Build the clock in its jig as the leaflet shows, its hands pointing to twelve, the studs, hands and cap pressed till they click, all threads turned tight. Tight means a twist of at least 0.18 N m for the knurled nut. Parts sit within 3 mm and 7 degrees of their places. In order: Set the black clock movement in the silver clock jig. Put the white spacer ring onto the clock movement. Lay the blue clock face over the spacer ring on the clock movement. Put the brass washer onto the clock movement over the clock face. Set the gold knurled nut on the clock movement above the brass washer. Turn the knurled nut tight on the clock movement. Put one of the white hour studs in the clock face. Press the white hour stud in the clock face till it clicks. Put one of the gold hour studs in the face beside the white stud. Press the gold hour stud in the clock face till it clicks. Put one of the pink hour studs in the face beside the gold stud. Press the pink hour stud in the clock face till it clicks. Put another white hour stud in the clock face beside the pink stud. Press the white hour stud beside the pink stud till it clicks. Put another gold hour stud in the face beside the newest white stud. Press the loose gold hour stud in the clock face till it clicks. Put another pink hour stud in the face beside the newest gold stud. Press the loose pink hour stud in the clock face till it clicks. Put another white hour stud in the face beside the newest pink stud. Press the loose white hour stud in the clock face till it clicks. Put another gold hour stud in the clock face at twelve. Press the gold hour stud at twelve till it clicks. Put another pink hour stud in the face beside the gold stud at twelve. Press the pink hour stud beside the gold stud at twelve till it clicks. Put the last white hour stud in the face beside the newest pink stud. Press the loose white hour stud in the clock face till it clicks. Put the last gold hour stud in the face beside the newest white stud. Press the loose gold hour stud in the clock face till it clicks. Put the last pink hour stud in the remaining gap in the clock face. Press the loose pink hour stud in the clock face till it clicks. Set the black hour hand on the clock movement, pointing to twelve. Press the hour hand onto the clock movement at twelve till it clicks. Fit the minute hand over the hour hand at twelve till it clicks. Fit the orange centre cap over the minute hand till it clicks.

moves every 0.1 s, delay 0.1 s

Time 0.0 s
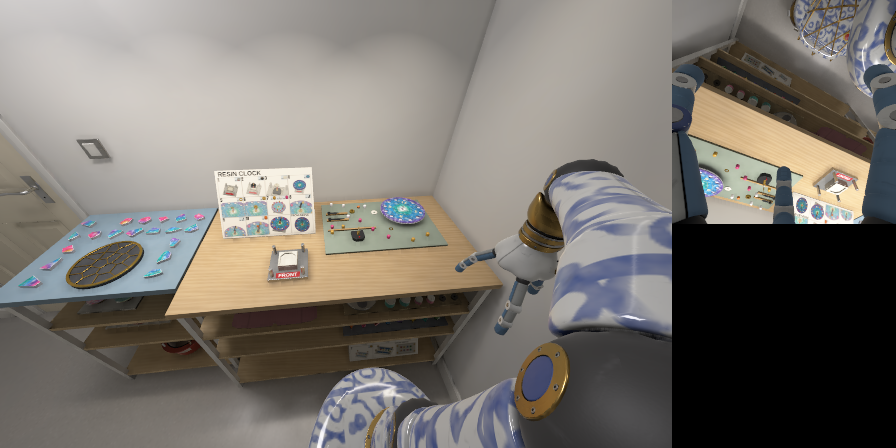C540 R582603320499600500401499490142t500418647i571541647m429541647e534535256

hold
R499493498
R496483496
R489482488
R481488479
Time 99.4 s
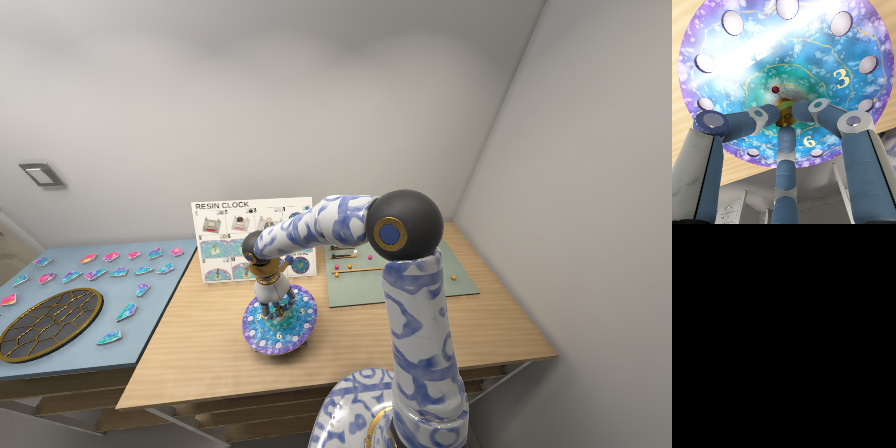C540 R457651339500600500562500421015t500486644i515508646m488510645e521548309

hold
R499502501
R499502500
R499503500
R500503500
hold
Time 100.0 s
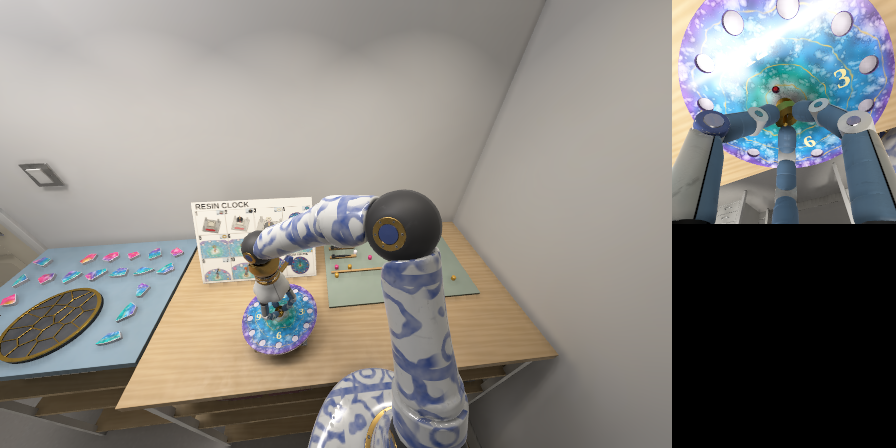C540 R457651339500600500562500421015t500487644i515508646m488511645e520549310

R500504501
hold
hold
R500500501
R500496500
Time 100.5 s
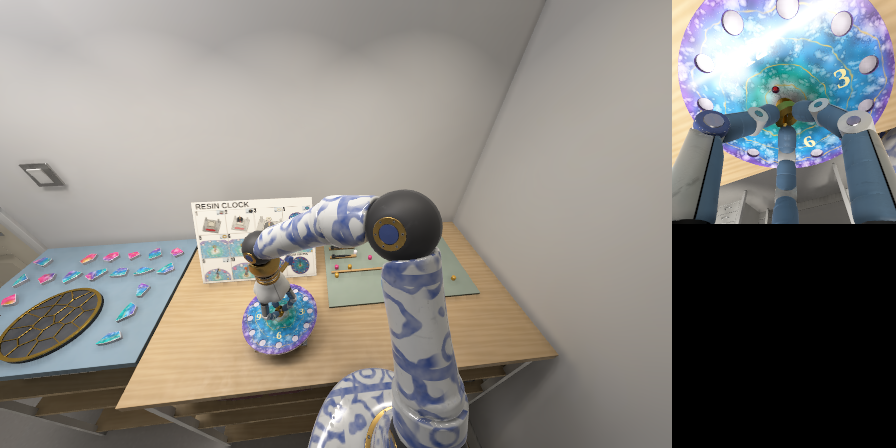C540 R457651339500600500561500421015t500487644i515508646m488511645e521548310

R500496500
hold
hold
hold
R499502501
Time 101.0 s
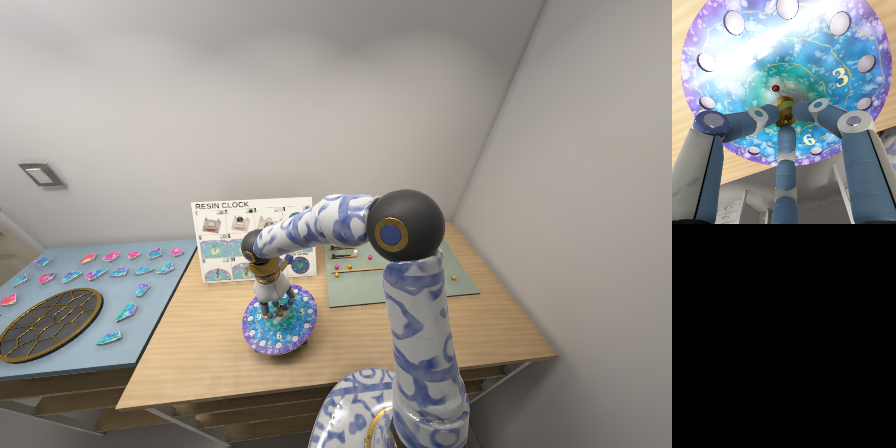C540 R457650339500600500562500421015t500487644i515509646m488511645e521548309

R498504502
R499503502
R500502502
hold
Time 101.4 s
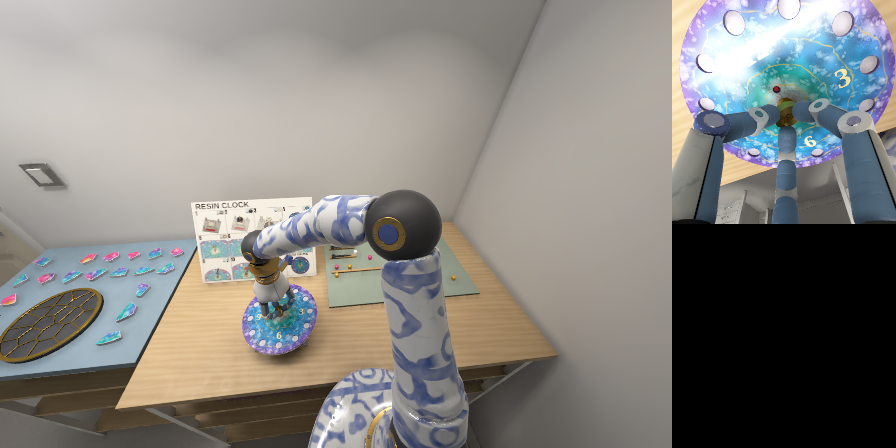C540 R457651340500600500562500421015t500487644i515509646m488511645e521549310

R499502503
hold
R498502502
R498503501
R498503500
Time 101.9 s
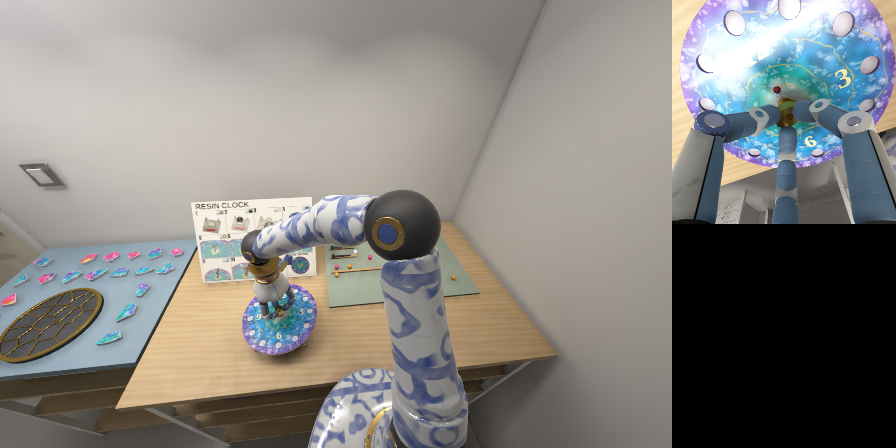C540 R457651340500600500562499421015t500487644i515509646m488512645e520549310

R499503500
R500503500
hold
R500504501
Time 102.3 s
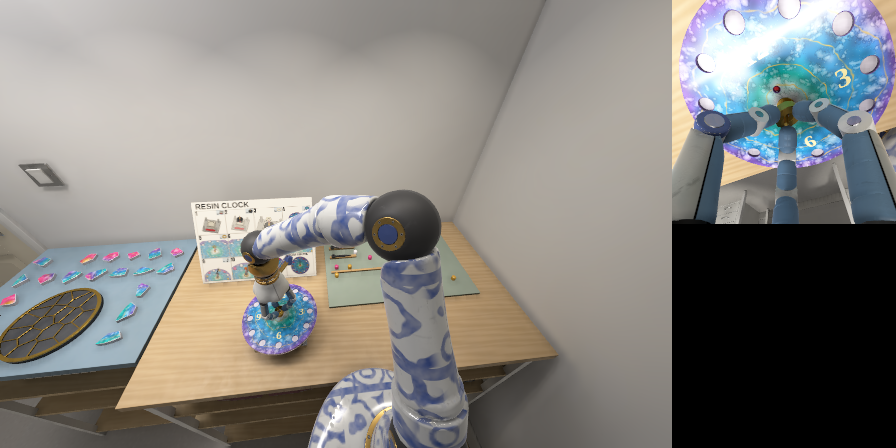C540 R457651339500600500562500421015t500487644i515509646m488511645e520549310

hold
R499505502
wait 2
R500500501
R500496500
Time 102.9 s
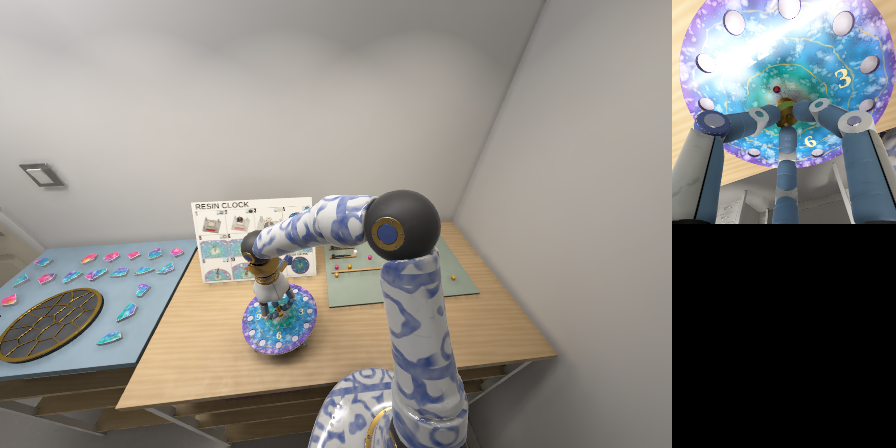C540 R457651340500600500562500421015t500487644i515509646m488511645e520549310

R500496500
hold
hold
hold
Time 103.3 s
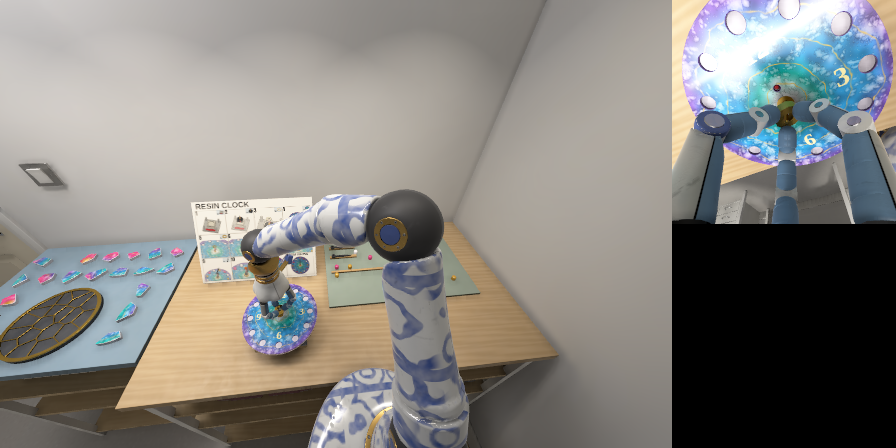C540 R457650339500600500562500421015t500487644i515509646m488511645e521548309

R500501500
R500503501
R500503502
R500502502
R500501502
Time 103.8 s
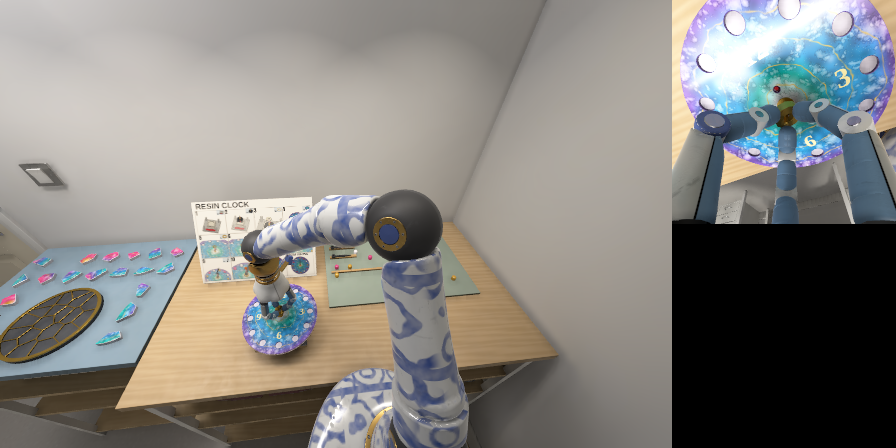C540 R457651340500600500562500421015t500487644i515509646m488511645e521549310

R499501502
R499501501
hold
R499501500
R499502499
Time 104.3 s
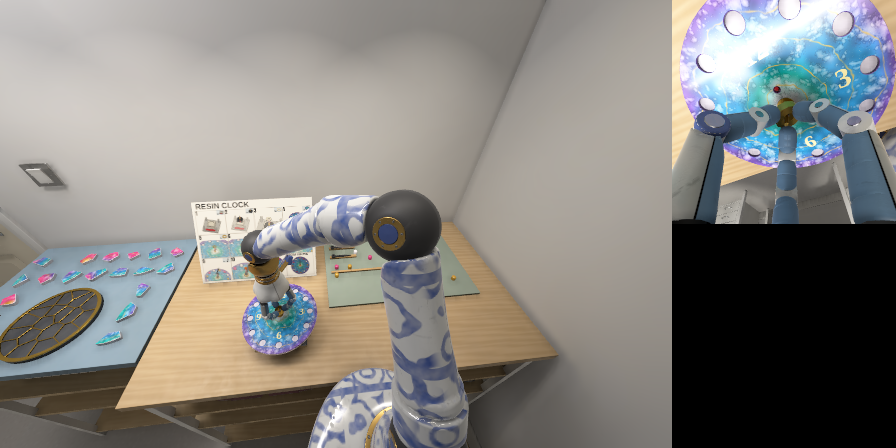C540 R457651340500600500562500421015t500487644i515509646m488511645e520549310

R500502499
hold
R501502500
R502502501
hold
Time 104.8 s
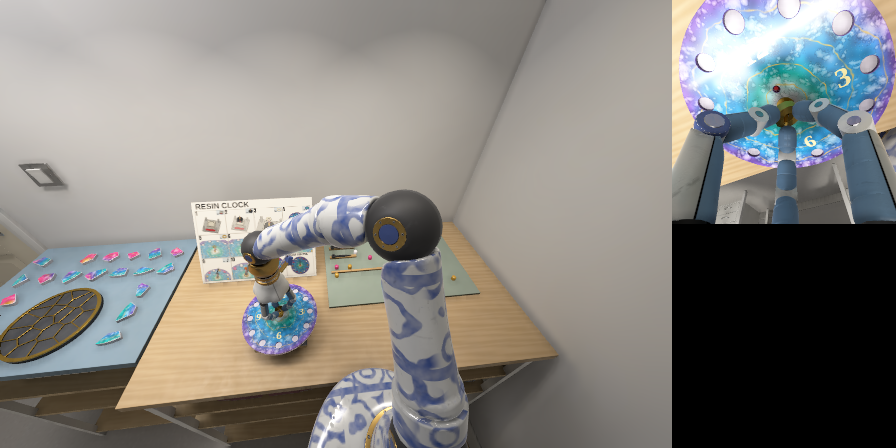C540 R457651339500600500562500421015t500487644i515509646m488511645e521548309

R501503502
R500503501
R499504501
hold
hold
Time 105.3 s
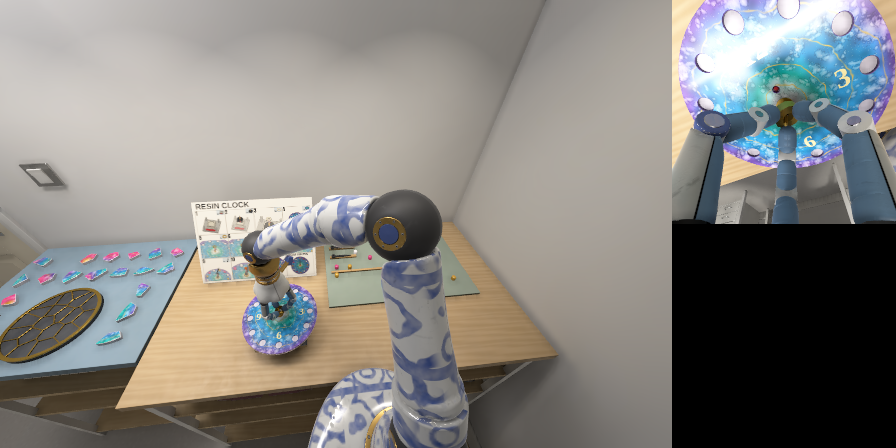C540 R457651339500600500562500421015t500487644i515509646m488511645e520549310

R500500501
R500496500
hold
hold
R500499500
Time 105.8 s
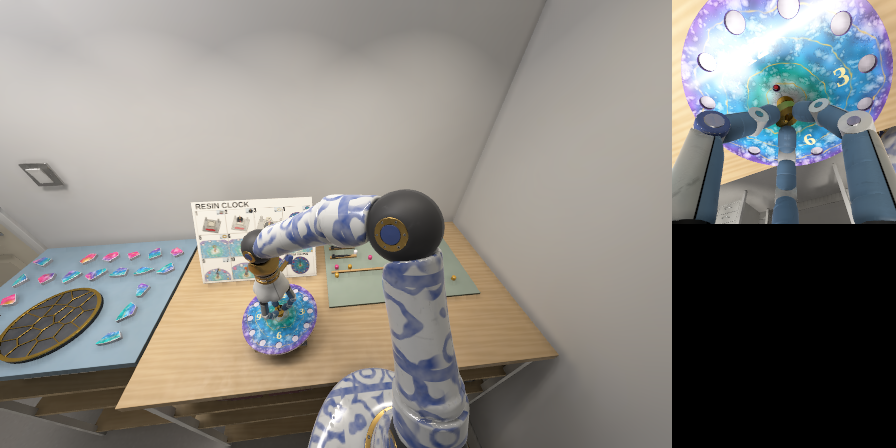C540 R457650339500600500562500421015t500487644i515509646m488511645e521548309

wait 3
R500502501
R500503502
R500503502
R499502503
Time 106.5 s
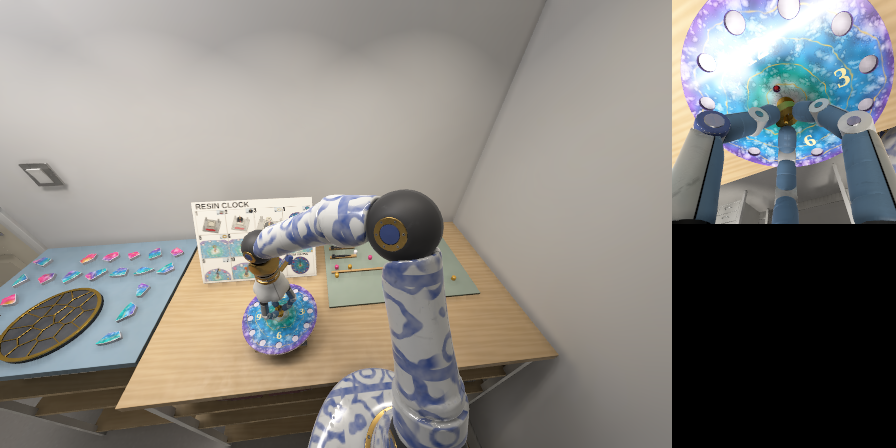C540 R457651339500600500562500421015t500487644i515509646m488511645e521549310

R499501502
hold
R499501501
R499501500
hold
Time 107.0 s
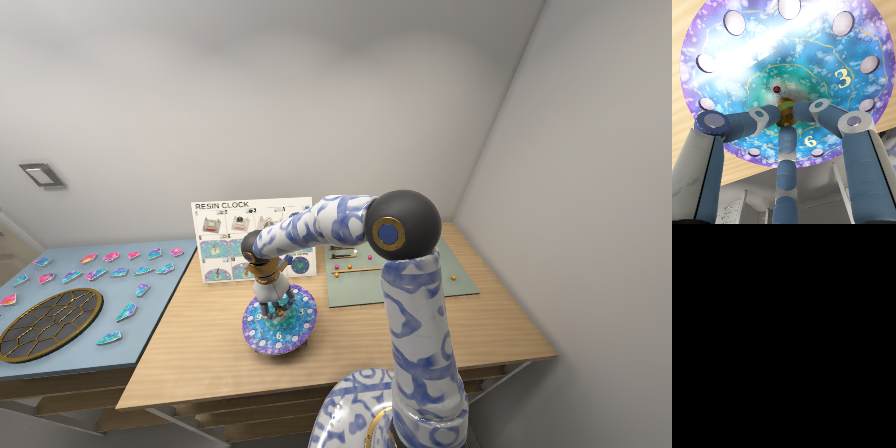C540 R457651340500600500562500421015t500487644i515509646m488511645e520549310

R500501500
R501502500
hold
R501502500
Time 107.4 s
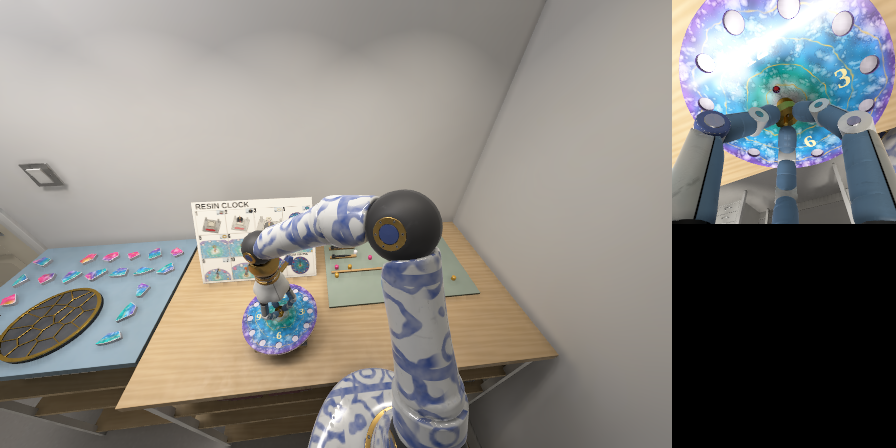C540 R457651339500600500562500421015t500487644i515509646m488511645e521548310

R501502501
R501502502
hold
R501502503
R500503503
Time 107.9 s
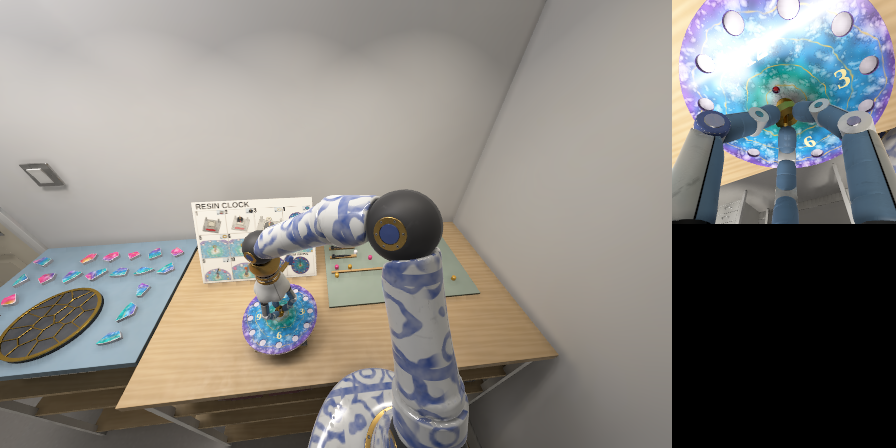C540 R457651340500600500562500421015t500487644i515509646m488511645e521548310

R500503502
R499504501
hold
hold
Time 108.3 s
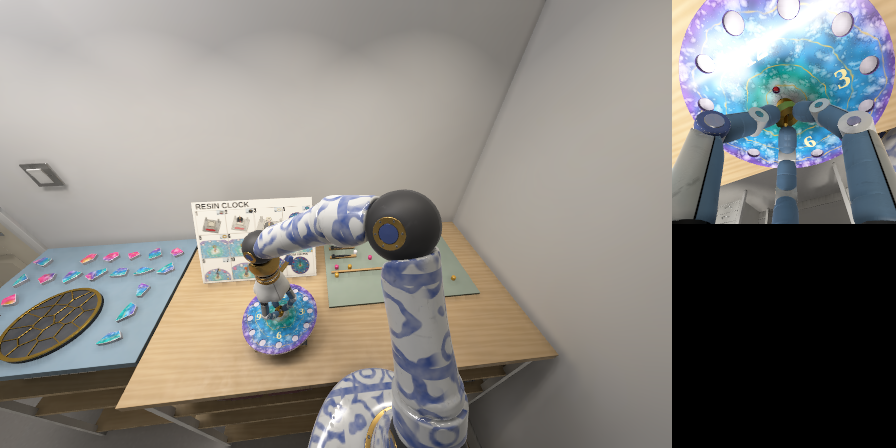C540 R457651340500600500562500421015t500487644i515509646m488511645e520549310

R500500501
R500496500
R500496500
hold
hold
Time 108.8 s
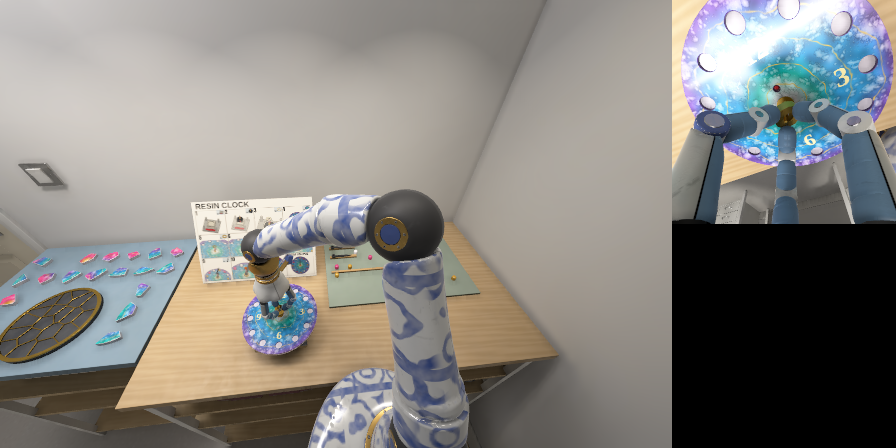C540 R457650339500600500562500421015t500487644i515509646m488511645e521548309

hold
R500501501
R500503501
R499503501
R498502501
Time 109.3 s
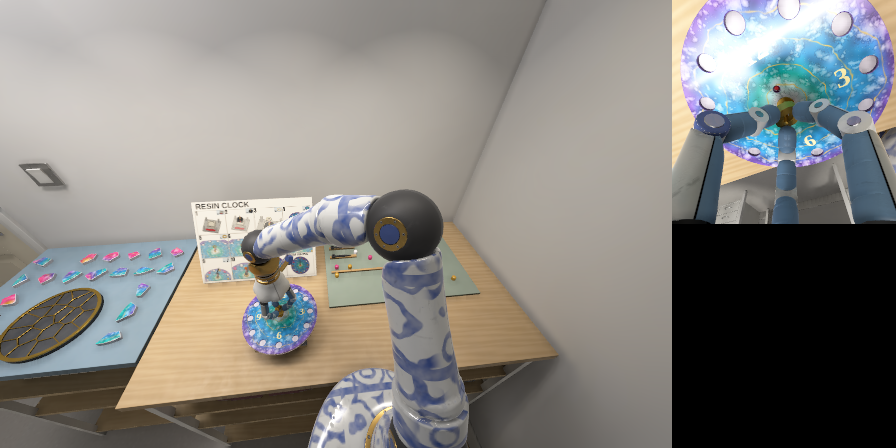C540 R457651339500600500562500421015t500487644i515509646m488511645e521548310

hold
R499501500
hold
R500501499
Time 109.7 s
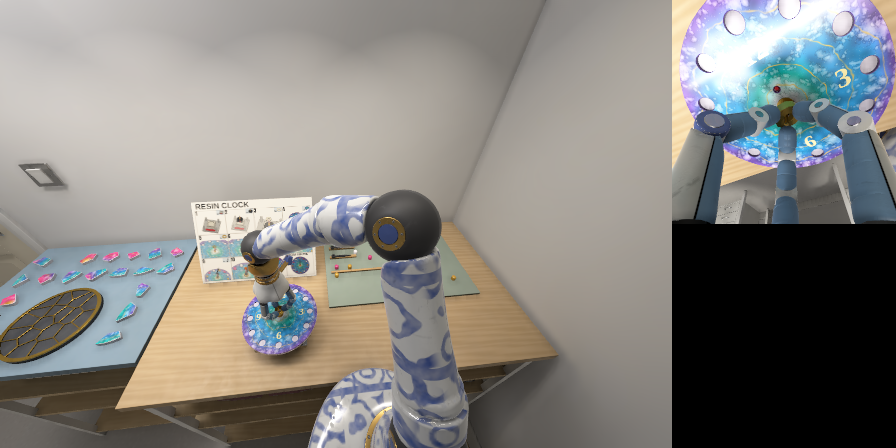C540 R457651339500600500562500421015t500487644i515509646m488511645e520549310

hold
R501501499
R502501500
hold
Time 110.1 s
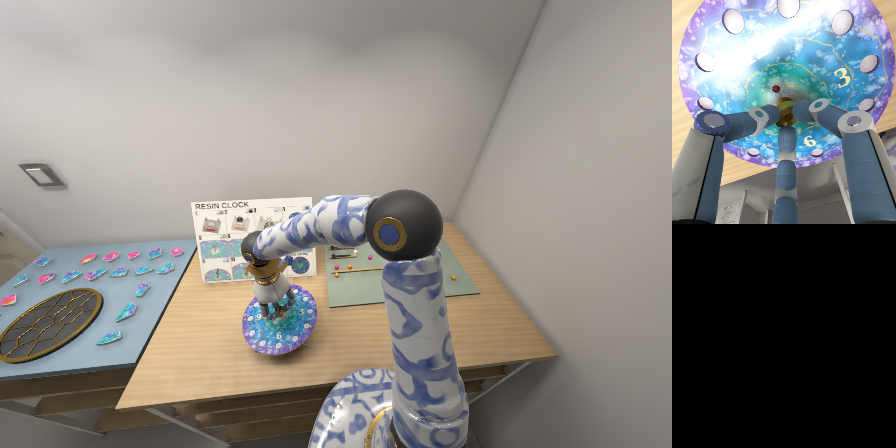C540 R457651339500600500562500421015t500487644i515509646m488511645e521548309

R502502501
R502502502
R501502502
hold
R500502503
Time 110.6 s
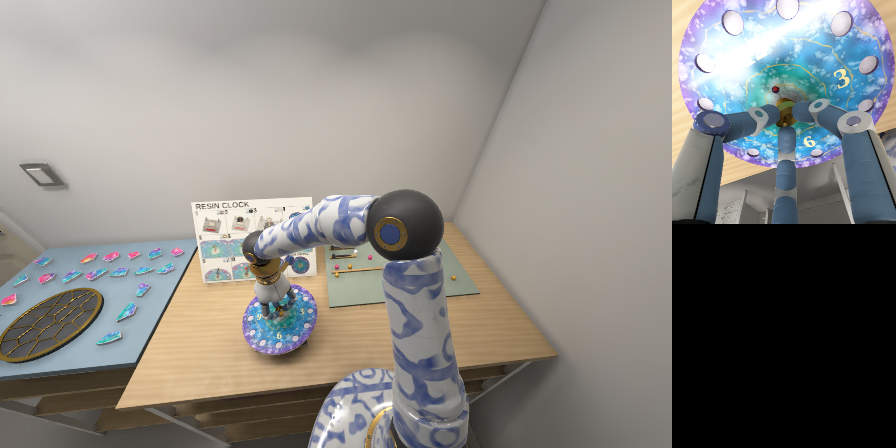C540 R457651339500600500562500421015t500487644i515509646m487511645e521548310

hold
R499502502
R498503502
R499503501
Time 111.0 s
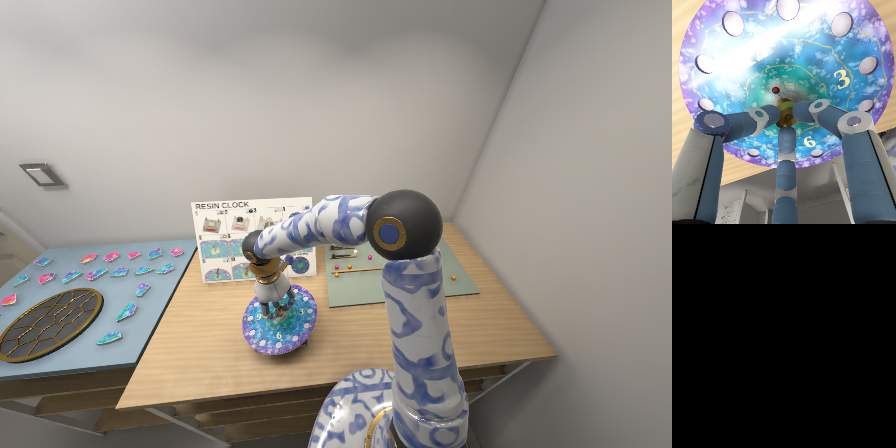C540 R457651340500600500562500421015t500487644i515509646m487511645e521549310

R500504500
hold
hold
R500500501
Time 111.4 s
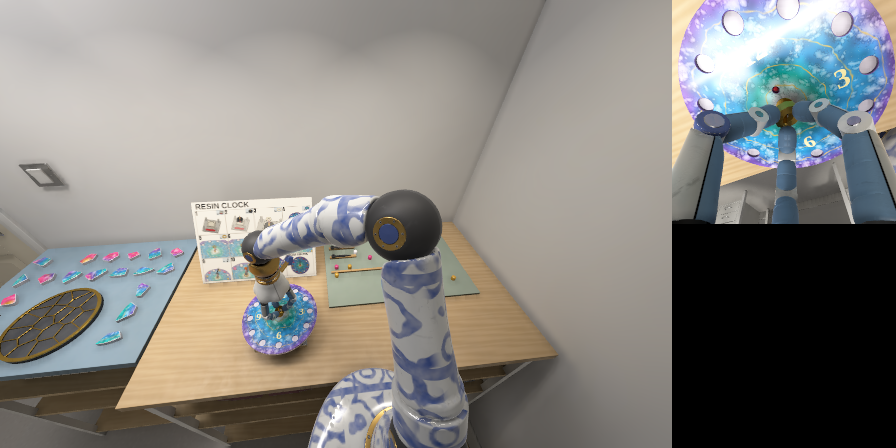C540 R457651339500600500562500421015t500487644i515509646m488511645e521549310

R500496500
R500496500
hold
hold
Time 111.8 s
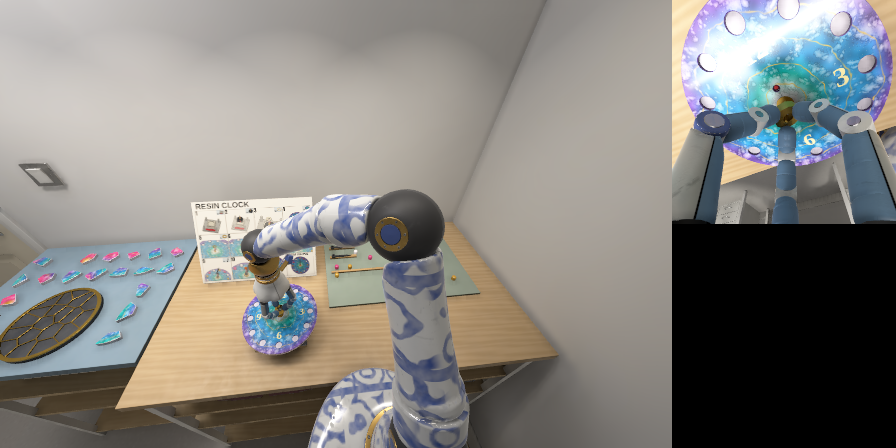C540 R457650339500600500562500421015t500487644i515509646m488511645e521548309

hold
R500501501
R499504501
R498504501
R498502500
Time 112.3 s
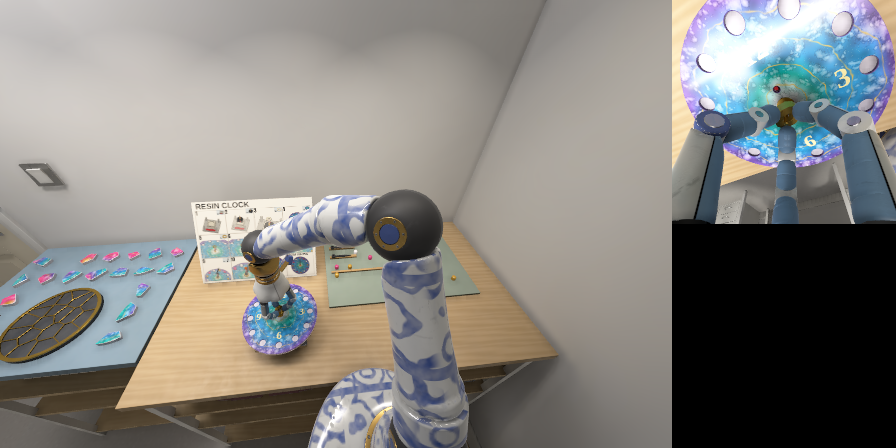C540 R457651339500600500562500421015t500487644i515509646m488511645e521548310

hold
R499502500
R500502500
R501502500
R501502500
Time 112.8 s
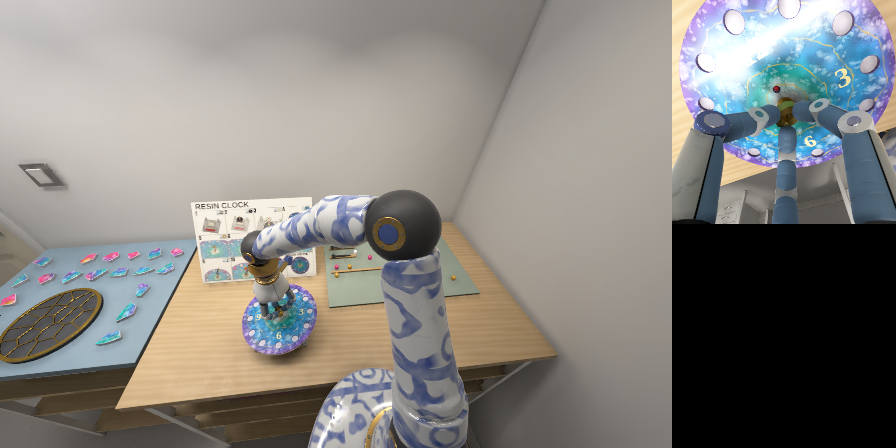C540 R457651339500600500562500421015t500487644i515509646m488511645e520549310

R501502500
R502502501
hold
R501502502
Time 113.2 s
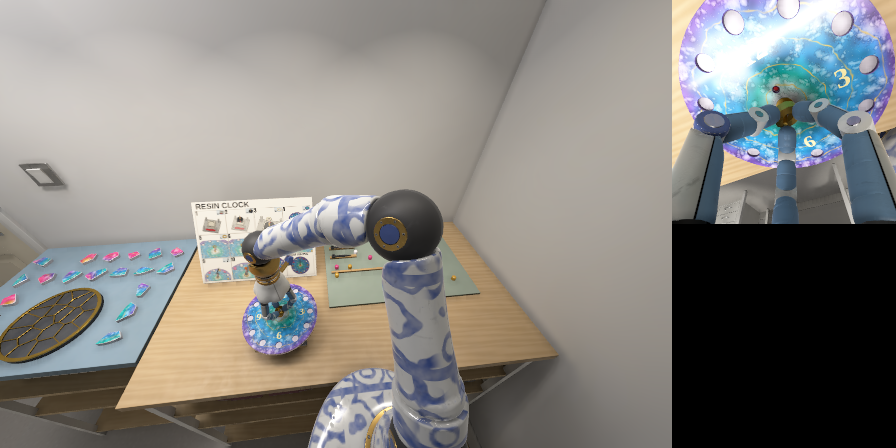C540 R457651339500600500562500421015t500487644i515509646m488511645e521548310

R501502503
hold
R500503503
R499503503
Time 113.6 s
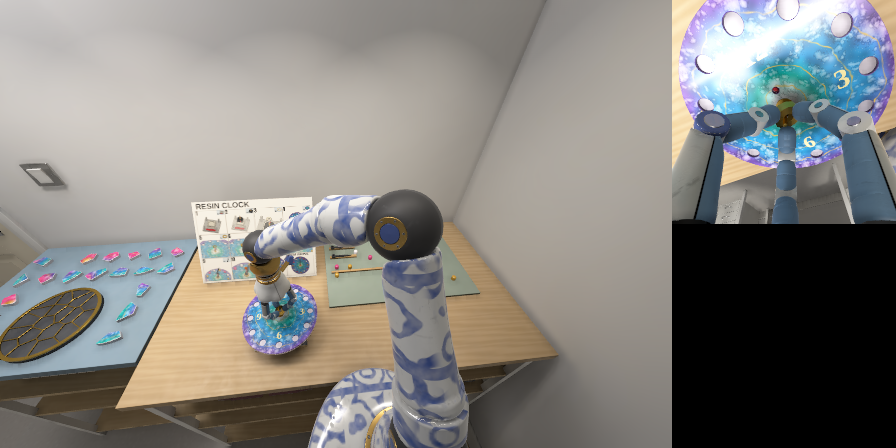C540 R457651340500600500562500421015t500487644i515509646m487511645e521549310

R499503503
R498503503
R498503502
R498503502
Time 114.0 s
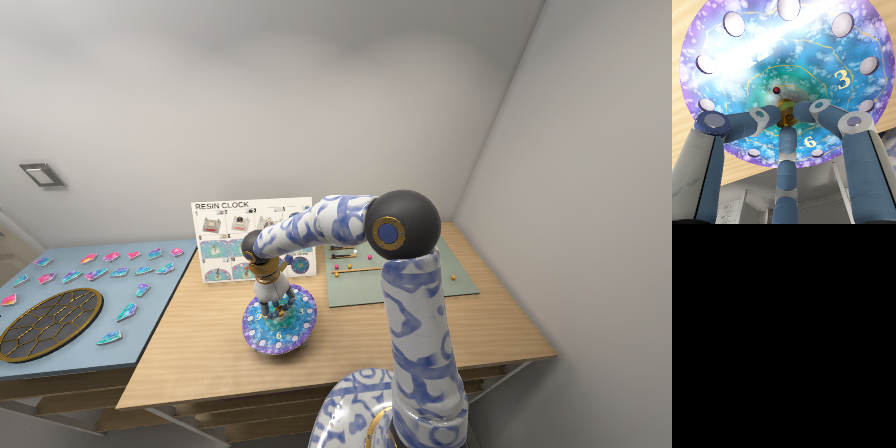C540 R457651340500600499562499421015t500488644i515510646m488512645e520549311

R498503501
R499504501
R500505501
hold
hold
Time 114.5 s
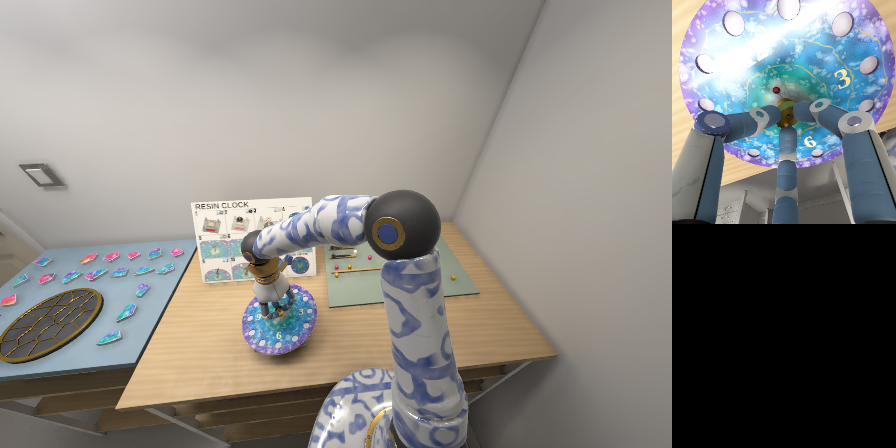C540 R457651340500600500562500421015t500488644i515509646m488512645e520549310

R500500501
R500496500
R500496500
hold
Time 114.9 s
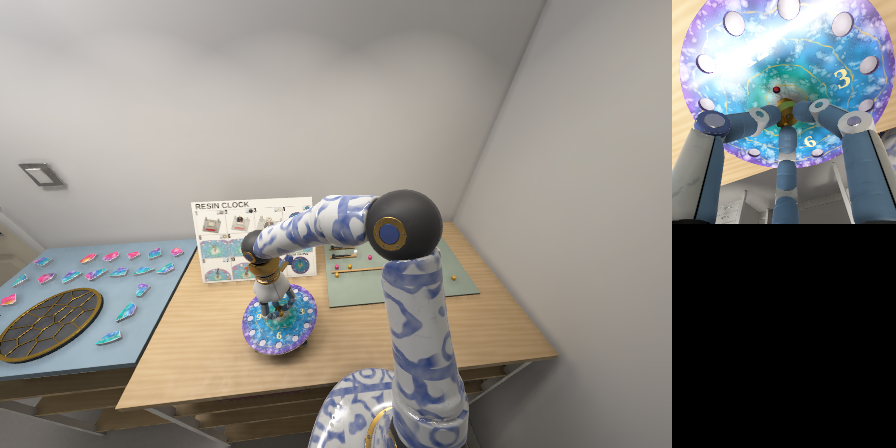C540 R457650339500600500562500421015t500488644i515509646m488511645e521548309

hold
hold
R500501500
R500502500t500509495i482489489
Rt500504498i488492493m509491494
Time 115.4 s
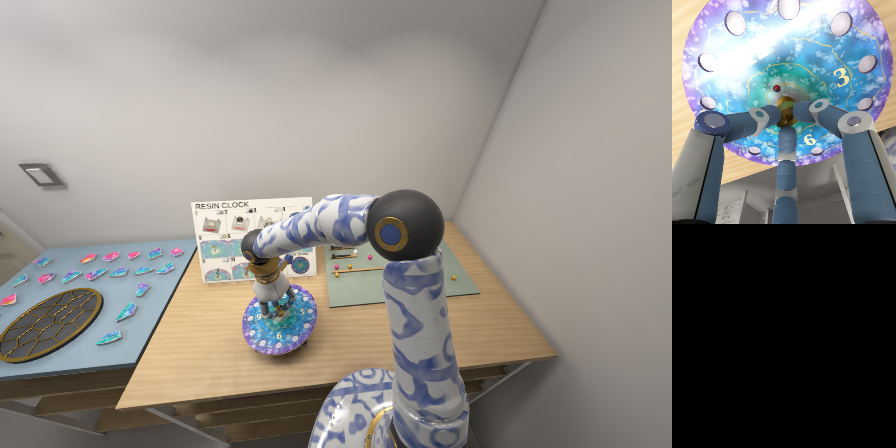C540 R457650339500600500562500421015t500488644i515509646m488511645e521548309

Rt500494501i499499498m498497499
Rt500488503i507504501m490502502
Rt500487502i509505501m489503502
Rm491504502
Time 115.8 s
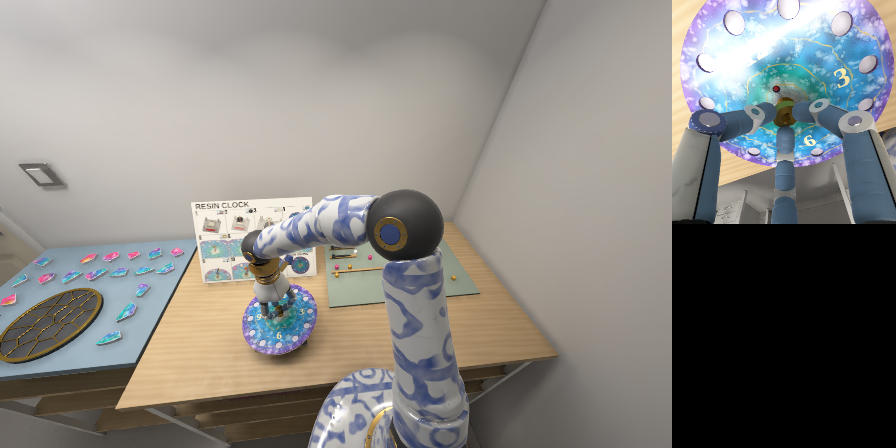C540 R457651339500600500562500421020t500481645i516509645m485509645e521548309

Rt500497501i504502501
Rm499501500
Rt500501500
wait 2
R501507500500488500500e499502502
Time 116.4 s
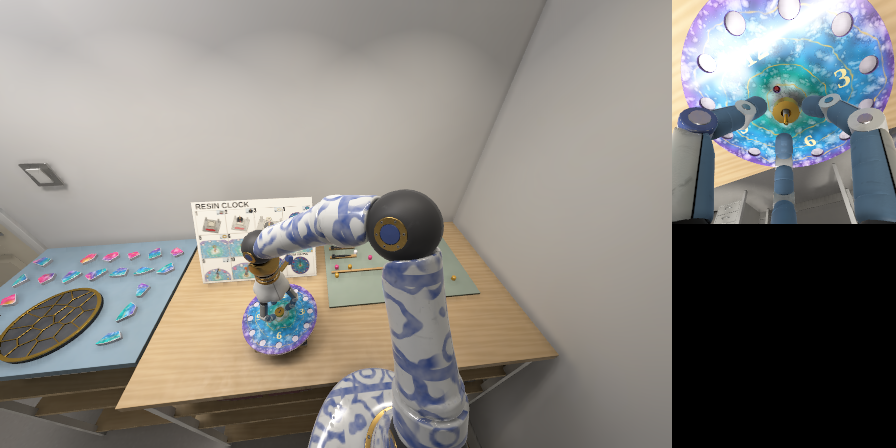C540 R457651339500600500562500421037t500474647i523513647m477513647e521548309

R502512499500478500500t500503500i497498500m502499500
R502509499500484500500t500505500i495497500m504497500
R501503500500494500500i495497500
Rt500505500i495497500m504497500
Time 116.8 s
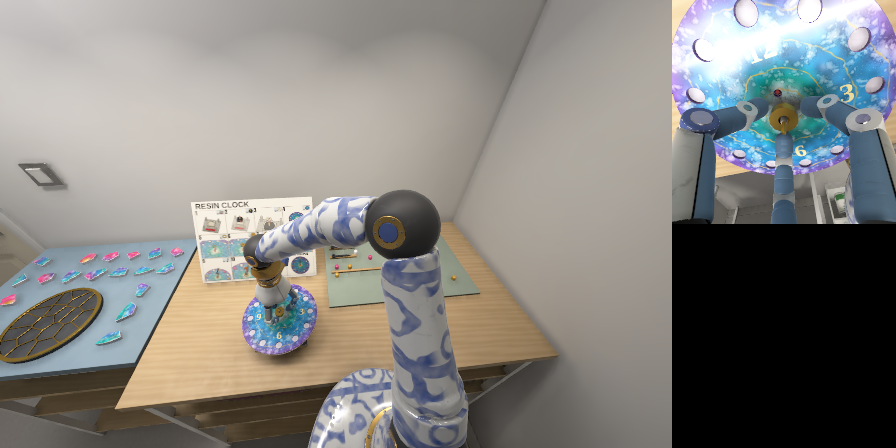C540 R458654339500600500576500435033t500476647i521512647m479512647e521549311

Rt500504500i495498500m505498500
Rt500502500i497498499m503499499
Rt500505498i492495496m508496496
Rt500510495i487492492m513492493
R500500500500504500500t500512494i485491491m515491492
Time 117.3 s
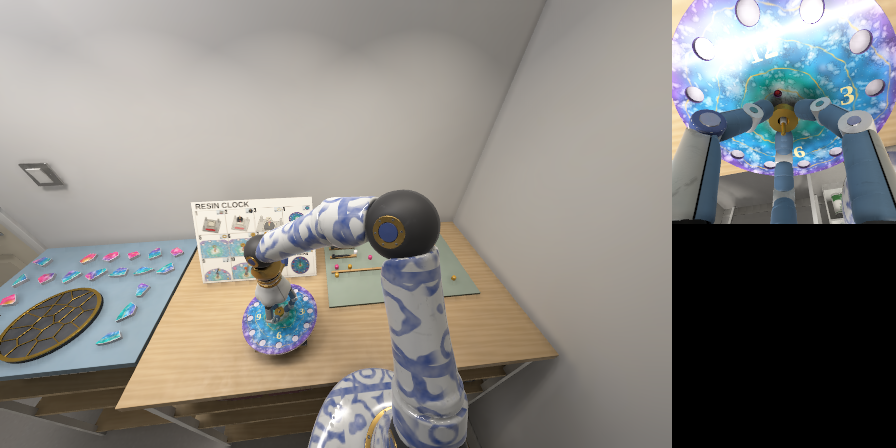C540 R458654339500600500577500436023t500481647i517509647m482510647e521550311

R500500500500523500500m515491492
R500499500500543500500
R500499500500554500500t500511494i484491491m515489491
R500499500500557500500t500512494m515489491
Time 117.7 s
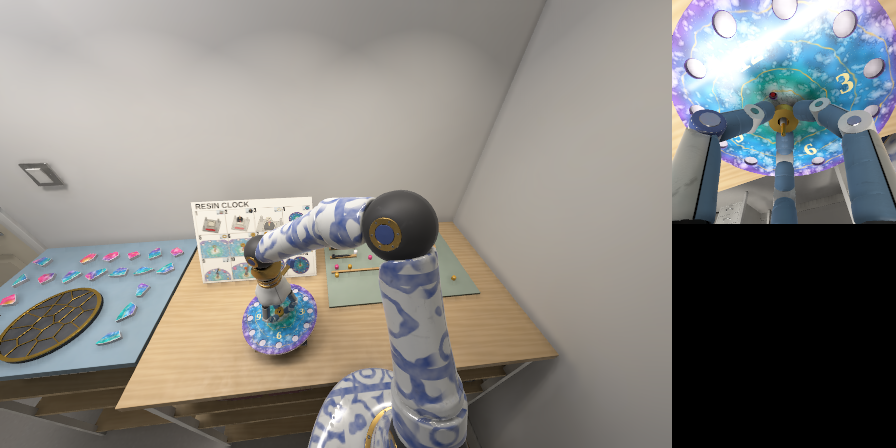C540 R458654339500600500553500415021t500482646i516509646m484511646e519549309

R500499500500556500500
R500499500500556500500
R500500500500556500500
R500500501500557500500
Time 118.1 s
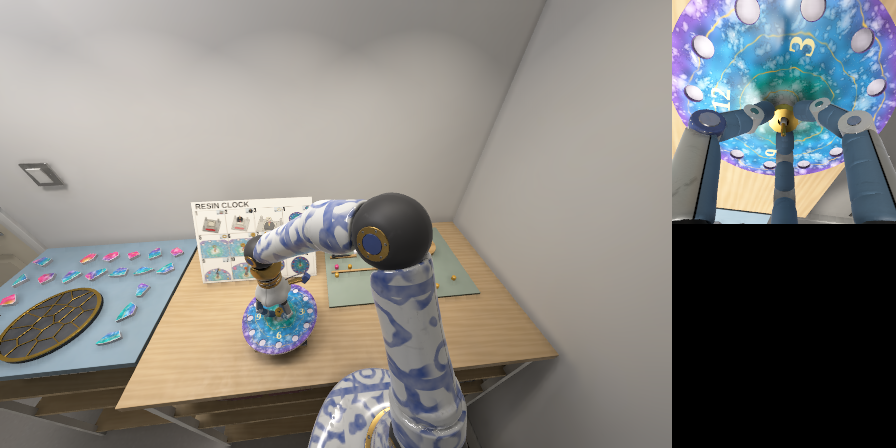C540 R458654339500600500473500404021t500482646i516509646m484510646e515547305

R500499501500556500500
R501499501500556500500
R501500501500556500500m514488491
R501500501500556500500
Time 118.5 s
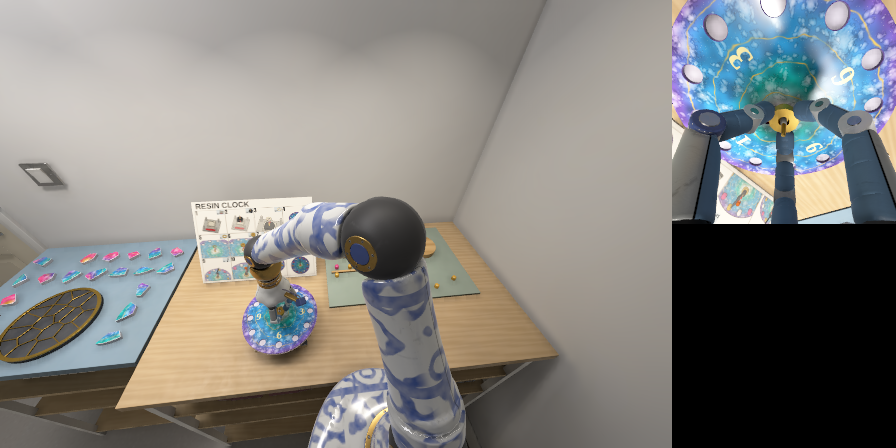C540 R458654339500600500411500455021t500482646i516509646m484511646e512546301

R501500501500556500500
R501500501500557500500
R501500501500556500500
R501500501500556500500
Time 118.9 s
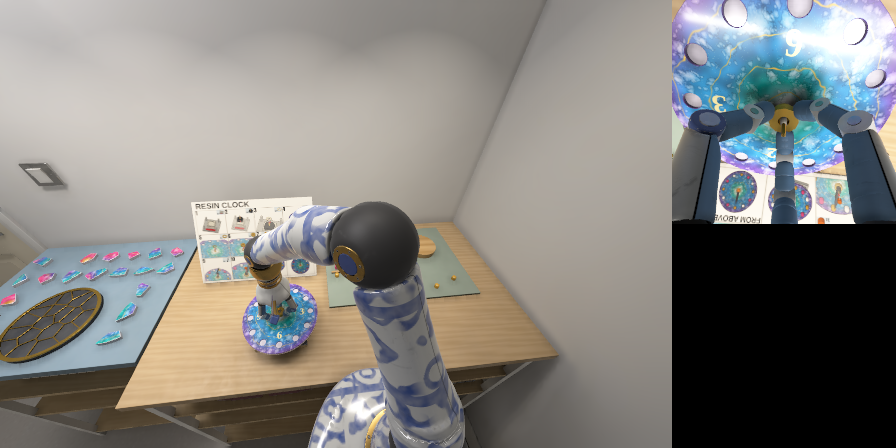C540 R458654339500600500407500536021t500482646i516509646m484510645e509545298

R501500501500556500500m513488492
R501500501500556500500
R501500500500556500500
R502500500500556500500
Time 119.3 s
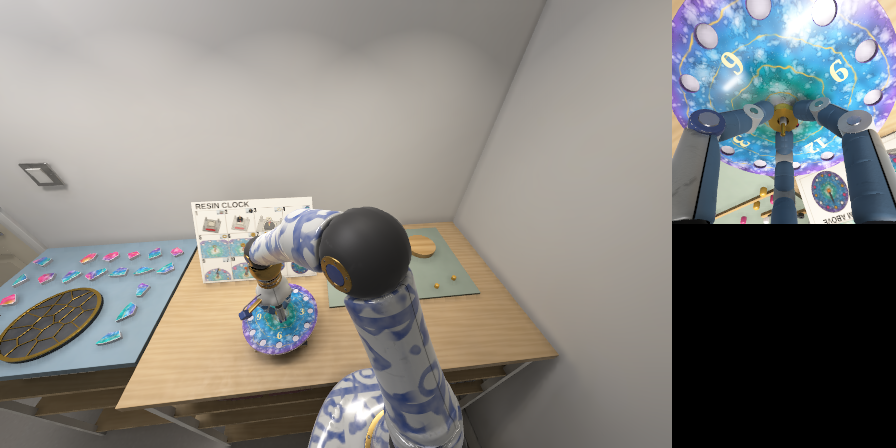C540 R457654339500600500463500593021t500481646i516508646m484509645e506545295

R502500500500556500500
R501500500500556500500
R501500500500556500500
R501500500500556500500
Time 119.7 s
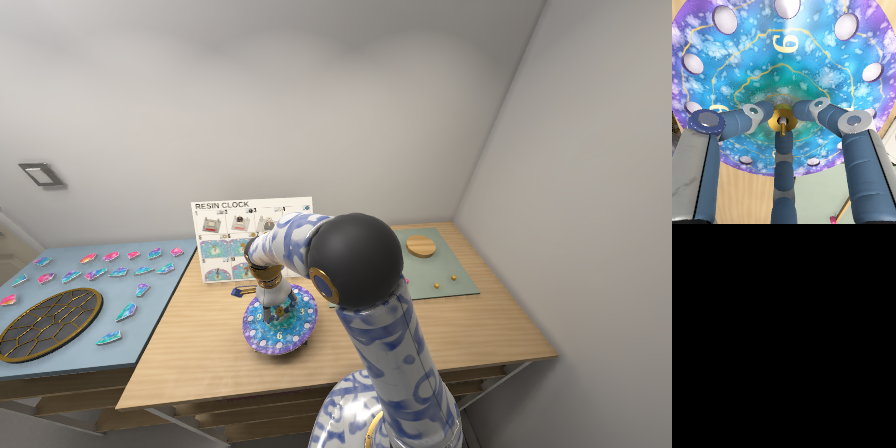C540 R458655339499600500543500590021t500481646i516508646m484509645e504545292

R501500500500556500500
R501499500500556499500
R501499500500556499500
R501500500501556500500i485492492m513488492
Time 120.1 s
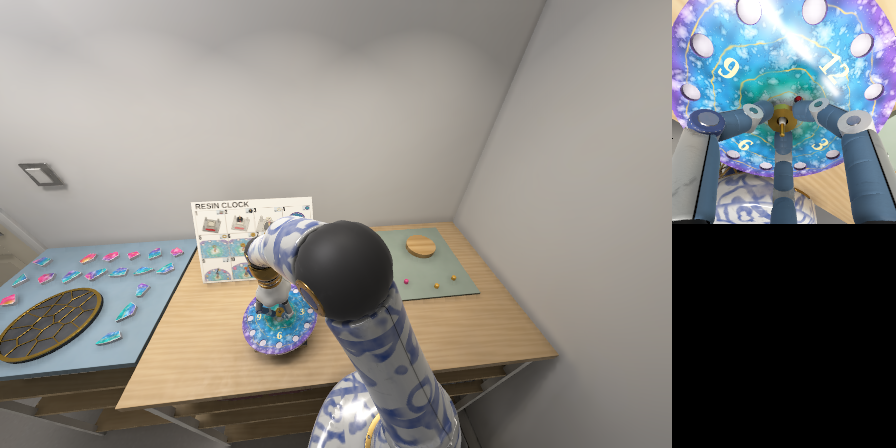C540 R458655339500600500596500528021t500481646i515508646m483509646e501545289

R501500500501556500500
R500499500500552500500t500510495i489494494m510491494
R500499500500533500500t500504498i496498498m504498498
Rt500499500i501500500m500501500
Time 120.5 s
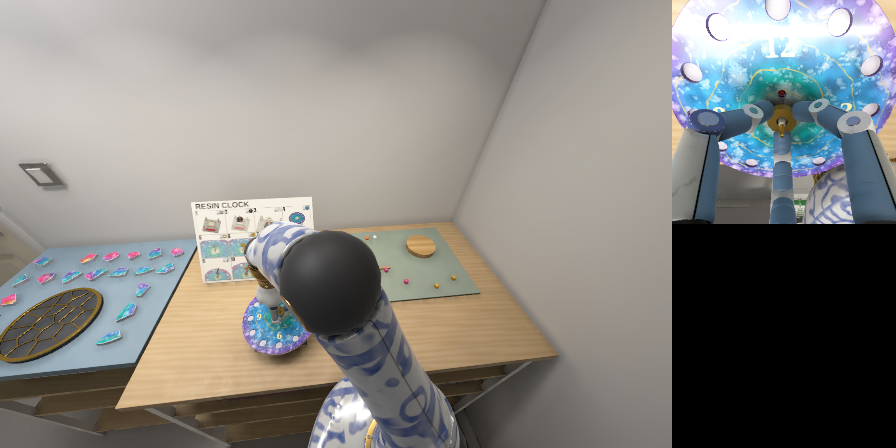C540 R458655339500600500587500450021t500481646i515509646m482508646e497546286

Rt500499500i502500500m500501500
Rt500498500i502501500m499501500
R500500500500500500500t500498500i502501500m499501500
Rt500498500i502501500m499501500
Rt500499500
Ri502501500
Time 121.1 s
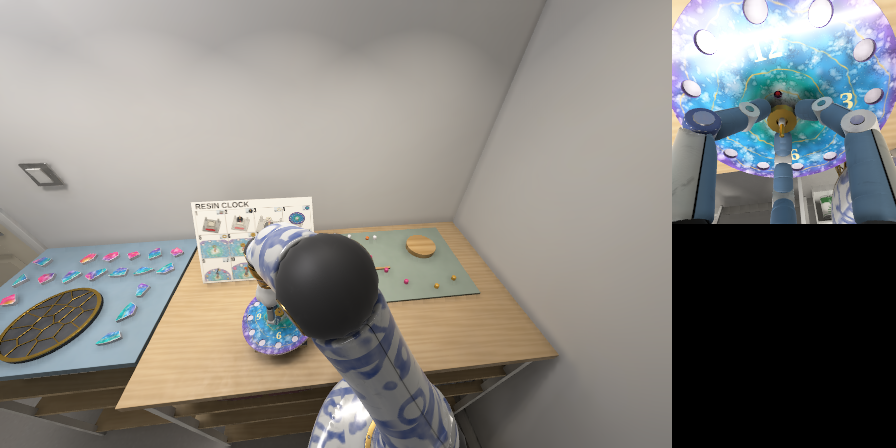C540 R458655339500600500581500441029t500477646i518510646m480511646e497546285

Rt500499500i502501500m499501500
Ri502502500
Rt500498500m499501500
Ri501501500m499501500
R500500500500496500500
R500500500500477500500
R500500500500457500500
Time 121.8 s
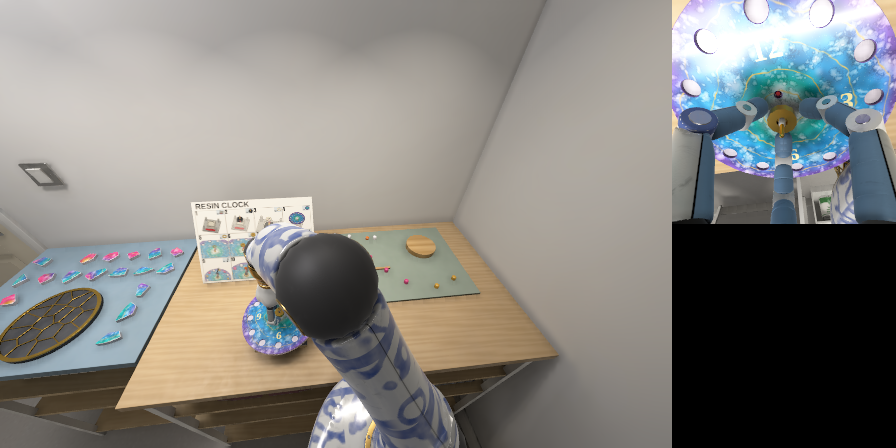C540 R458655339500600500582500443033t500475646i521512646m479512646e497546285

R500499500500446500500
R500499500500444500500
R500500500500444500500
R500500500500444500500
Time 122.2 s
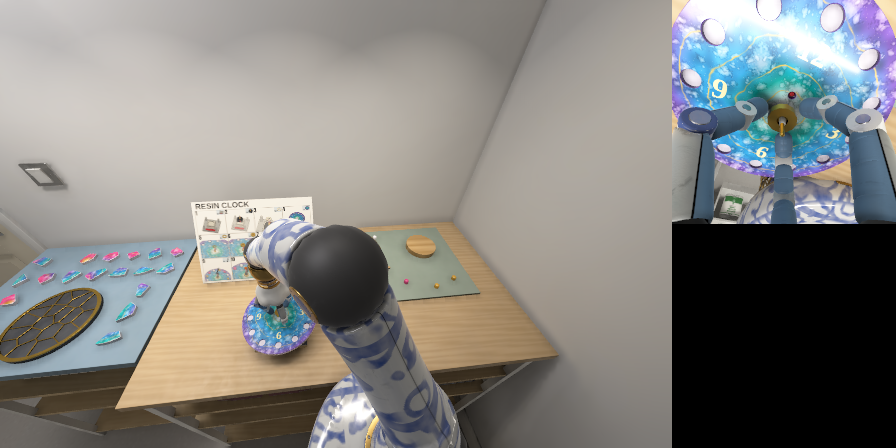C540 R458654339500600500599500511033t500475646i521512646m478512646e500545288

R500500500499443500500
R500500500499444499500
R500500500500445500500
R500499500500445500500
